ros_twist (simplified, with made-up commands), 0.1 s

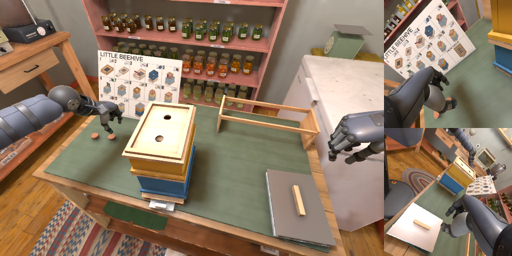R 323 -387 1072, 0 0 -100, 31 95 0, 9, tips 15 30 125, 15 65 125, 6 43 74, -10 40 66, -21 39 60. L 643 233 932, -1 0 -100, -90 43 1, 25, tips 15 -19 125, 15 -74 125, 6 -43 74, -10 -41 66, -21 -39 59. Base. Camera 130 -9 1418, 69 -8 -72, -12 -99 0

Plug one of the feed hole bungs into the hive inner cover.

right_twist: {linear: {x: 0.000, y: 0.000, z: 0.000}, angular: {x: 0.00, y: 0.00, z: 0.00}}
right_gripper: {position: 0.009}
right_thumb: {thumb_x: 0.000, thumb_y: 0.000, thumb_z: 0.000}
right_index: {index_x: 0.000, index_y: 0.000, index_z: 0.000}
right_middle: {middle_x: 0.000, middle_y: 0.000, middle_z: 0.000}
right_ring: {ring_x: 0.000, ring_y: 0.000, ring_z: 0.000}
right_little: {little_x: 0.000, little_y: 0.000, little_z: 0.000}
left_twist: {linear: {x: 0.096, y: 0.117, z: -0.171}, angular: {x: -0.01, y: -0.04, z: -0.11}}
left_gripper: {position: 0.025}
left_thumb: {thumb_x: 0.000, thumb_y: 0.000, thumb_z: 0.000}
left_index: {index_x: 0.000, index_y: 0.000, index_z: 0.000}
left_middle: {middle_x: 0.000, middle_y: 0.000, middle_z: 0.000}
left_ring: {ring_x: 0.000, ring_y: 0.000, ring_z: 0.000}
left_little: {little_x: 0.000, little_y: 0.000, little_z: 0.000}
cmd_vel: {linear: {x: 0.000, y: 0.000}, angular: {z: 0.00}}
